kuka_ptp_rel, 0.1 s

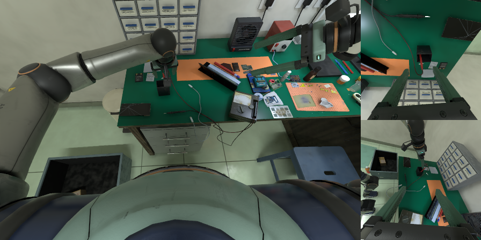R joints 28 68 -8 113 -73 73 -53, 440 -247 322, 36 69 -62, 93 -24 27, 80. L joints 76 13 -83 84 -130 87 -100, 554 38 166, 45 7 -89, -19 98 -2, 65. Torso joints 354. Camera 103 -3 604, 46 -2 -89, -5 -100 0

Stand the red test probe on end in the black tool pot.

L: PTP_REL {A1 0.05, A2 0.06, A3 0.20, A4 0.06, A5 0.31, A6 0.11, A7 -0.09}
